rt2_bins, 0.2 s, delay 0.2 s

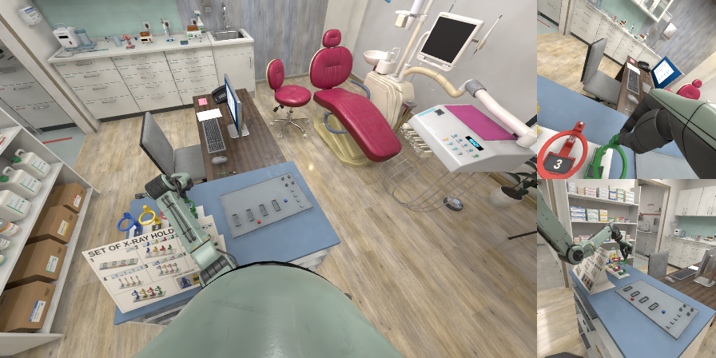R 600 405 174, 4 3 -100, 99 13 5, 0, tips 19 49 149, 22 64 151, 8 53 78, -14 51 70. Base. Camera 105 2 895, 64 2 -77, 3 -100 0

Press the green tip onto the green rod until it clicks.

0 126 113 138 128 128 129 230 128 119 128 127 137 128 128 127 132 128 128 132 128 128 128
